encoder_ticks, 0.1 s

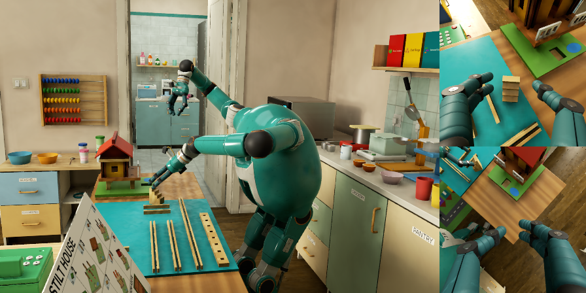R joints 109 111 -52 122 -57 91 -75, 362 -304 326, 30 22 -93, 54 -84 -2, 21, tips 0 -20 146, 12 18 146, -12 18 147. L joints 95 66 -78 119 -123 44 -43, 543 59 100, 52 -48 -70, -68 -73 -1, 66, tips 0 42 146, 12 -40 147, -12 -41 147. Torso joints 444. Base. Camera 922 1543 578, -39 -90 -21, -92 39 3
3291,3306,1458,3440,1403,3079,1191,21,0,-20,146,12,18,146,-12,18,147,3124,2802,1155,3399,647,2547,1554,66,0,42,146,12,-40,147,-12,-41,147,444,0,0,2048

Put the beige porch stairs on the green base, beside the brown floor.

3291,3306,1458,3440,1403,3079,1191,20,0,-20,146,12,18,146,-12,18,147,3124,2793,1149,3385,655,2544,1538,55,0,34,146,12,-32,147,-12,-33,147,444,0,0,2048
